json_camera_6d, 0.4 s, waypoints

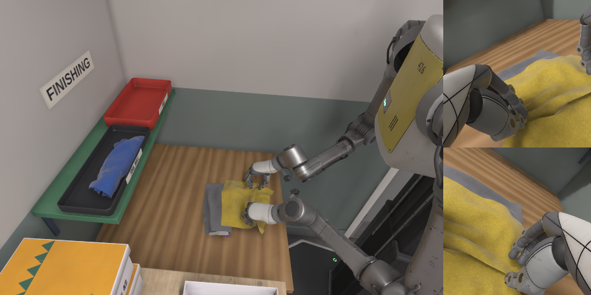R 147 167 1095, -10 76 64, -95 -26 16, 20, tips 16 33 134, 25 68 135, 6 68 135, -11 69 131. L 121 270 979, -10 54 83, 96 26 -5, 0, tips 18 -48 132, 25 -57 134, 6 -59 135, -11 -54 131. Base. Camera 885, 4 -75 -66
{"right": {"position": [0.147, 0.167, 1.095], "rotation": [-0.284, 0.599, -0.749, -0.954, -0.255, 0.157], "gripper": 0.020, "thumb": [0.016, 0.033, 0.134], "index": [0.025, 0.068, 0.135], "middle": [0.006, 0.068, 0.135], "ring": [-0.011, 0.069, 0.131]}, "left": {"position": [0.121, 0.270, 0.979], "rotation": [0.247, -0.798, 0.550, 0.964, 0.261, -0.055], "gripper": 0.000, "thumb": [0.018, -0.048, 0.132], "index": [0.025, -0.057, 0.134], "middle": [0.006, -0.059, 0.135], "ring": [-0.011, -0.054, 0.131]}, "base": [0.000, 0.000, 0.000]}

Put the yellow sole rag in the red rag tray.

{"right": {"position": [0.147, 0.171, 1.097], "rotation": [-0.285, 0.598, -0.749, -0.956, -0.235, 0.175], "gripper": 0.036, "thumb": [0.014, 0.023, 0.134], "index": [0.025, 0.078, 0.135], "middle": [0.006, 0.078, 0.135], "ring": [-0.011, 0.078, 0.131]}, "left": {"position": [0.121, 0.269, 0.979], "rotation": [0.247, -0.798, 0.549, 0.964, 0.261, -0.054], "gripper": 0.000, "thumb": [0.019, -0.062, 0.126], "index": [0.023, -0.049, 0.130], "middle": [0.006, -0.054, 0.132], "ring": [-0.011, -0.055, 0.131]}, "base": [0.001, 0.000, -0.001]}
